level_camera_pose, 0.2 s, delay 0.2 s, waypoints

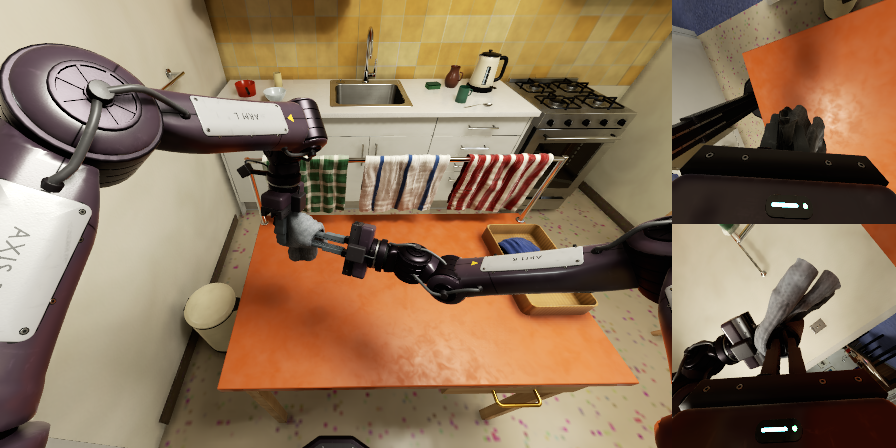R -42 444 380, -95 0 31, -19 81 -56, 10. L -121 459 403, -10 95 -29, 30 31 90, 14. Base. Head 0 46. Camera 1605, 0 72 69, 100 0 0
R490611345405500531481581444010 L470615351490595471530531590014 B500500500 E500500

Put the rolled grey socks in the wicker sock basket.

R495611343405500531479573435010 L470615351490595470529531590011 B500501500
